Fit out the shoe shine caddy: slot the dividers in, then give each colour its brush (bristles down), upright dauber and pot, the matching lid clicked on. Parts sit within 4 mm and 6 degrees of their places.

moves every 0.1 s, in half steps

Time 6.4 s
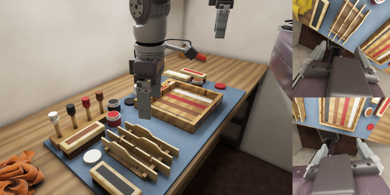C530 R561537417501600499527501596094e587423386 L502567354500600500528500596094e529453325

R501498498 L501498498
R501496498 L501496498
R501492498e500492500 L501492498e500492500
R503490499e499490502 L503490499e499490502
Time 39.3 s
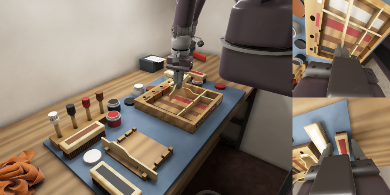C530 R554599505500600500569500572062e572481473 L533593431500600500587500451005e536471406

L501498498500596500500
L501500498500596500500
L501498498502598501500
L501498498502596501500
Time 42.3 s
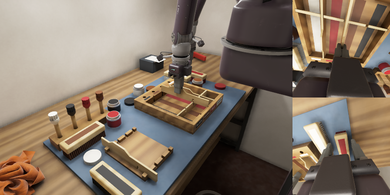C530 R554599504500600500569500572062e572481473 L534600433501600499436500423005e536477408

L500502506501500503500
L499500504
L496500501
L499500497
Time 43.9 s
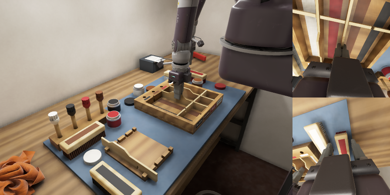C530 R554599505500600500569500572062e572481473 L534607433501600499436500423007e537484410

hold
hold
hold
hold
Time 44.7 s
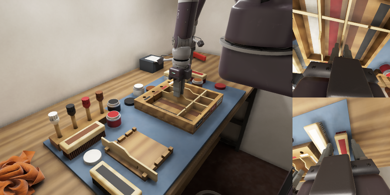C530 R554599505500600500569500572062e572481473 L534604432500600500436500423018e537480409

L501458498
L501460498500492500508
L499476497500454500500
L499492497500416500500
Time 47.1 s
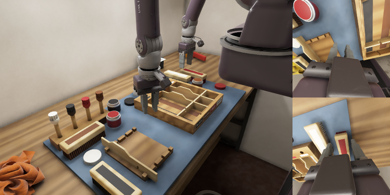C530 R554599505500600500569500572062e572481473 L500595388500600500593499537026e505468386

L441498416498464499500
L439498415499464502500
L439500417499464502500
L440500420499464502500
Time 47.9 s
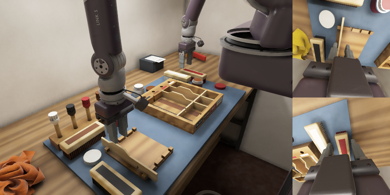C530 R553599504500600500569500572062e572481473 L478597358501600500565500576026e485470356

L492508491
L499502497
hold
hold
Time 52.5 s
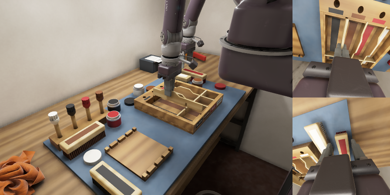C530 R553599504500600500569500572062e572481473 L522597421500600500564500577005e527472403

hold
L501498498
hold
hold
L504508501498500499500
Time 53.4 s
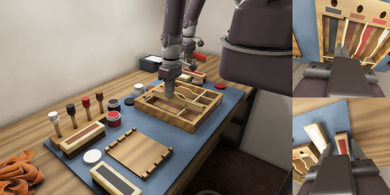C530 R554599505500600500569500572062e572481473 L523599422501600500564500577005e528474404

L496502492498500499500
L495504490
L495504490
L494504494500500500500
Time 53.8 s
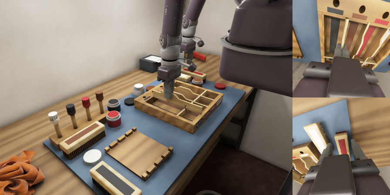C530 R554599505500600500569500572062e572482473 L522600422501600499564500577005e527475404

L494502500
L496500501501500503500
L499500504
L500500506501500503500
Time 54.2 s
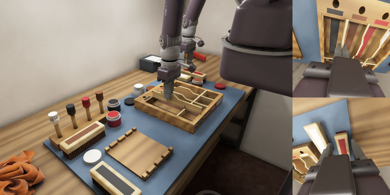C530 R554599504500600500569500572062e572481473 L522600422501600499564500577005e527476404

L499500508
L498502506
L496502501
L498500499
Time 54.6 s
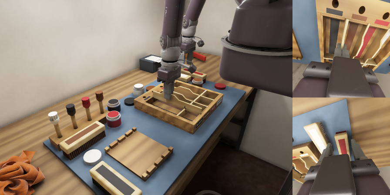C530 R554599504500600500569500572062e572482473 L522601422500600499564500577005e527476404

L501500498
hold
hold
hold
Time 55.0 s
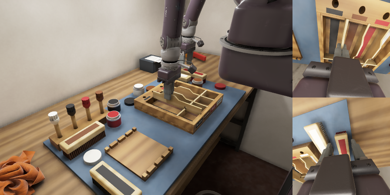C530 R554599505500600500569500572062e572481473 L522601422500600500564500577005e527476404

R500504500 L501506498
R497512503 L501514498
R497526503 L501518498
R498534499 L499520497
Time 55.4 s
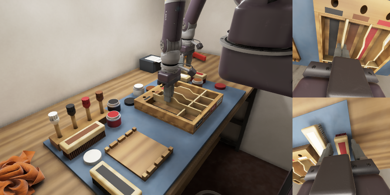C530 R553603505500600499569500572062e572485474 L522605422500600500564500577005e527479405

R501530498 L501520498
R501520498 L501516498
R501510496
L501502498
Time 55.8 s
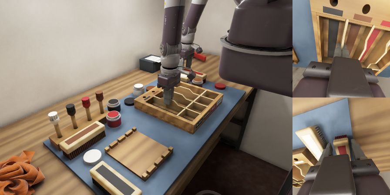C530 R553608505500600500569500572062e571490474 L522607422500600500564500577005e527482406

hold
hold
R501498498500500500460 L501502498502500501513
R501498498500500500460
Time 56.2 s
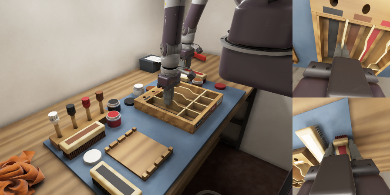C530 R553608505500600500569500572048e571490474 L522607422500600500564500577005e527482406

R501498498500500500460
R499498497502498501490
R499496497502498501490
R501496498500500500490 L499498496500500500500
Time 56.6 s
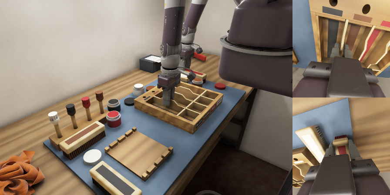C530 R553608505500600500568500573046e571490474 L522608422500600500564500577018e527482406

hold
hold
L501496498
L501484498
L501470498
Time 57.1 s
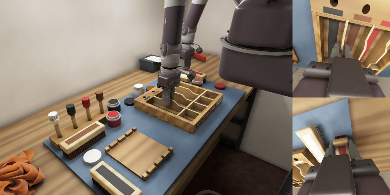C530 R553608505500600500569500573046e571490474 L522606422500600500564500577018e527481405

R501484498 L501458498
R499464497 L499452496
R498438493 L492450491500510500500
R496418486500498500500 L480452485500520500540
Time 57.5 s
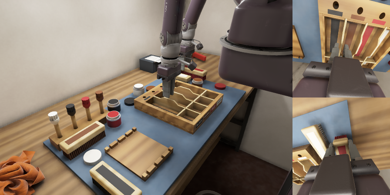C530 R553600505500600500569500573046e572483473 L521596422500600500567500575018e527472403

R485424462 L466456476500528500540
R473442434498498499500 L453462470500532500530
R462466416 L444476465498536499500
R459484405498496499500 L439488461498536499500
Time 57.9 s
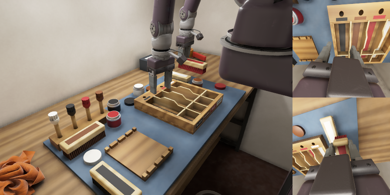C530 R548588493500600501568500574046e568469465 L512588416500600500583500556062e520464397

R457492404 L439496461499536502500
R458494402498498499500 L439498461499536502500
R458494402498498499500 L439500461499536502500
R458492402 L437500461499536502500
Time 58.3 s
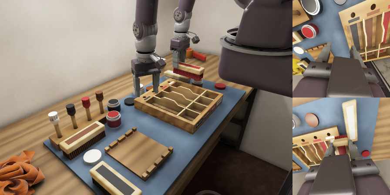C530 R538586473500600501566499575046e559465453 L498588408500600500595500532062e510464390

R459492400497496501500 L437500461500538500500
R458494402 L439500461500538500500
R462500410498498499500 L439500461499536502500
R468506423498498499500 L439500461499536502500
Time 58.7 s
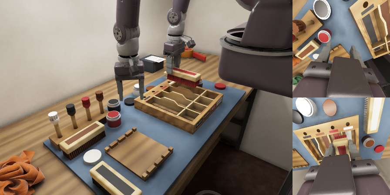C530 R529586453500600501565499576046e551463440 L484588400501600500600499503062e500465383

R481516454 L439500461499536502500
R495522484498498499500 L438500463499536502500
R503516497 L440502464499536502500
L438502463499536502500
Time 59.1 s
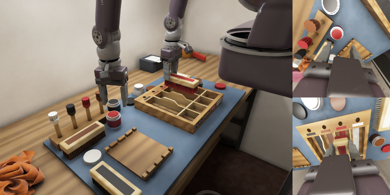C530 R526589447500600500564500577046e548466437 L470589391501600500597499476062e492467375

L440508464499536502500
L446518466499536502500
L459528472499534502500
L471532480499530502500
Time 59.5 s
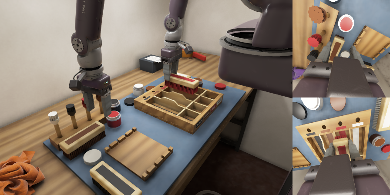C530 R527589447500600500564500577046e548466437 L459593384501600500587499450062e485472369

L483526488499524502500
L489518494499518502500
L495514496499512502500
L499514497499506502500
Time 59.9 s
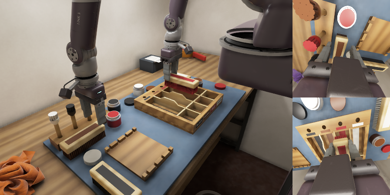C530 R527590447500600500564500577046e548466437 L455597383501600500579499438062e483478368

hold
L503500499
hold
hold
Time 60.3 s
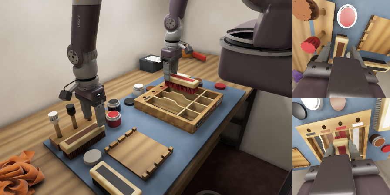C530 R527590447500600500564500577046e548466437 L455599382500600499578500437062e483479368

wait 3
L504498501
hold
R504498501
hold
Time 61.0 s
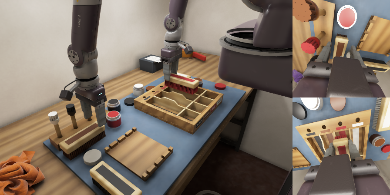C530 R527590447500600500564500577046e548466437 L455599383500600499578500437062e483479368

hold
R505504504 L502510501502502501500
R508514509 L504524501502504501500
R506532508 L504530501500502500500
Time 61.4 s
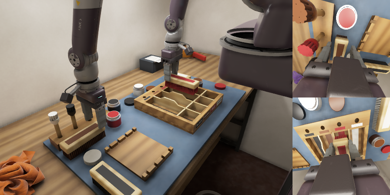C530 R527591448500600500564500577046e548468438 L455602383500600500577500436062e482481369

R503546503 L502528501
R502550501499498502500 L502516501
R503548499 L502502501500500500460
R504534499500500500500 L504498499500500500460
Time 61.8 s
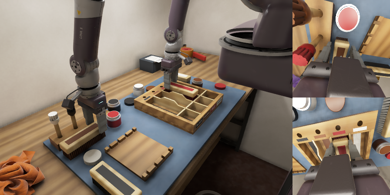C530 R527602448500600500563500577046e545478440 L455606383500600500577500436048e482485369

R503518499 L503498499500500500460
L503498499500500500490
R503504499499500502510 L502498501500500500490
R503504499499500502508 L502498501500500500490
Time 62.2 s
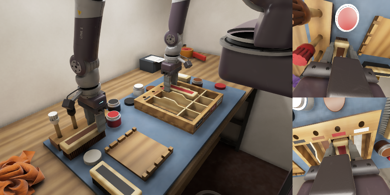C530 R527605448500600500563500577049e545480440 L456606383500600500577500436045e482485369

hold
hold
L503496499
L503482499
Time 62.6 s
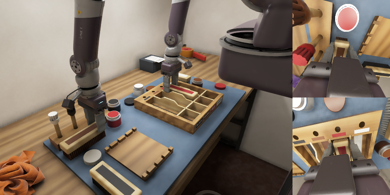C530 R527605448500600500563500577054e545480440 L456606383500600500577500436045e482485369

R503496499 L502464501
R503486499 L505436504
R503472499 L514418509
R504454499500500500500 L539430529
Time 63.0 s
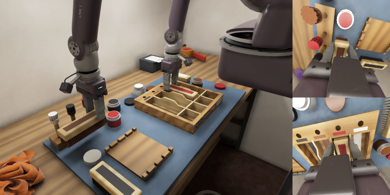C530 R527602448500600500563500577054e546477440 L456594384500600500577500436045e485474369

R504446506 L563456552
R504454541 L576478564500498500500
R505468575500500500509 L578490569500492500500
R505484594 L580494570501480498500
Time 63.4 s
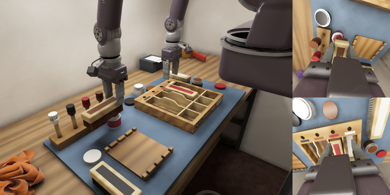C530 R528592459499600500563501577062e550470444 L473587399500600500580500440045e494467378

R507494601501502498500 L582496571501470498500
R509498602 L581496568500466500500
R509498602 L581494568500466500500
R507498601 L581494568503464499500
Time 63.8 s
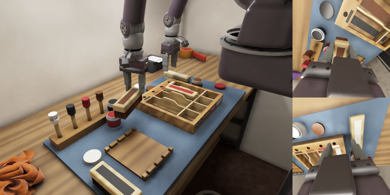C530 R529592482500600499564501577063e555474456 L491587414500600499593500463045e506465390

R509502597 L581496568503464499500
R506514586 L581496568501466498500
R506526567 L580496566501466498500
R503530537 L574496564500466500500
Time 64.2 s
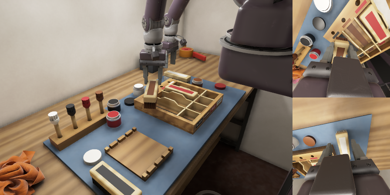C530 R530595498500600499564501577063e559484465 L506586427500600500599500486045e519466398

R501526511 L568498556500468500500
R499514497 L549504537503474499500
L525508519503472499500
L509506505500444500500
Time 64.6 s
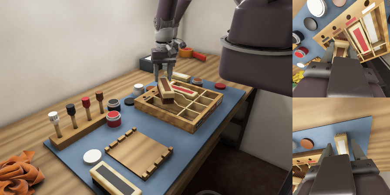C530 R530599499500600499564500577063e559488466 L517587436500600500599500515045e527469403

L502500501500414500500
R501498498 L503498499500402500500
L501498498500406500500
L501504498500442500500
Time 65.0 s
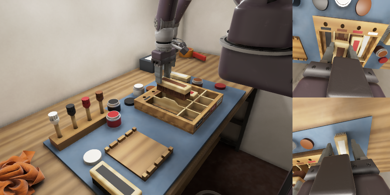C530 R530599499500600500564500577063e559488466 L517588437500600500567500575045e527469403

L501508496
hold
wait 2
L501498498
L501498498500498500500
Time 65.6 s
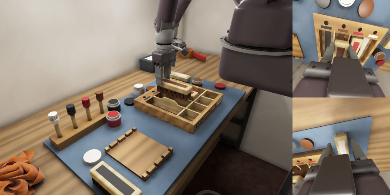C530 R530599499500600500564500577063e559488466 L517589436500600500565500576045e527471404

hold
hold
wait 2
L499498496
R499496496 L498498493
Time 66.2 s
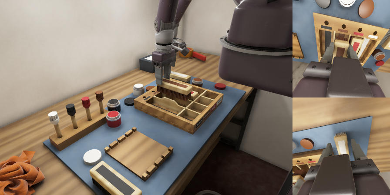C530 R530599499500600500564500577063e559488466 L517589436500600500564500577045e527471404

hold
hold
L501498498
hold
R499506497 L501502498
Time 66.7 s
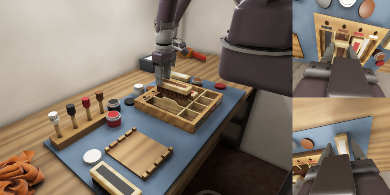C530 R530599499500600500564500577063e559487466 L517589436500600500564500577045e527471404

R499520496 L500510500
R501532496 L500524500500502500500
R501536496 L500536500
R501528496 L501544498
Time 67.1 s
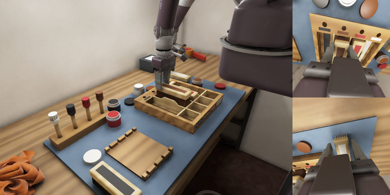C530 R530607499500600499564500577063e559494466 L517596437500600499565501576045e527476405

L501544498
R501500496500500500460 L501536496
R501498496500500500460 L501520496
R501498498502500501460 L501508496
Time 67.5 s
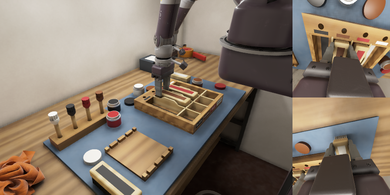C530 R530608499500600500564500577046e558495466 L517603437500600500565500576045e526483407

R501498498500500500490
R501498498500500500490 L501502496500500500510
R501498498500500500490 L501502498500500500508
hold
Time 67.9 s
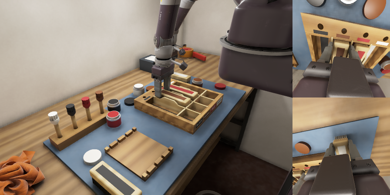C530 R530608499500600499564500577046e558495466 L517603437500600500565500576053e526483407

hold
R501490498
R501476498
R499454496 L501490496
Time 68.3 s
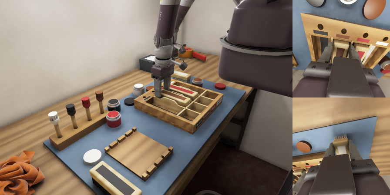C530 R530605499500600500564500577046e559493466 L517603437500600500565500576053e526483407

R500426494 L501476496
R504418476 L499456496
R510428449 L496436492500502500500
R514450425 L481438473500504500509
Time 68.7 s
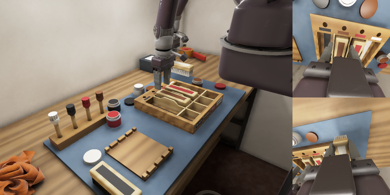C530 R531589492500600500564500577046e559477463 L516593436500600500565500576054e526475405

R515474408 L460458443500506500500
R516488400498500499500 L441478422500506500500
R516490398 L435492414500506500500
R516494404 L434500411498506499500
